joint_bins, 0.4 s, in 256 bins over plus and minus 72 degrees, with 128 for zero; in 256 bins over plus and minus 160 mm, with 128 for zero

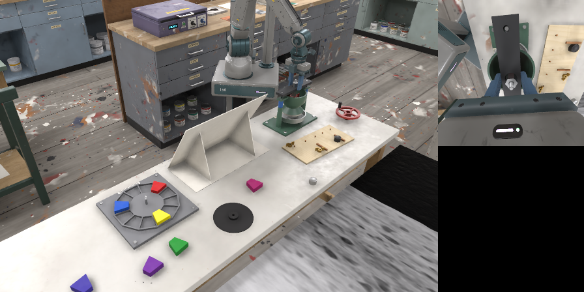R joints -17 15 37 125 -13 43 -77, 306 291 199, 0 0 -100, 64 77 0, 42. Torso joints 541. Base. Camera 1891 158 952, -81 -12 -58, -14 99 0

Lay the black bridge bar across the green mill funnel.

126 131 126 129 125 124 131 73 128 128 128 128
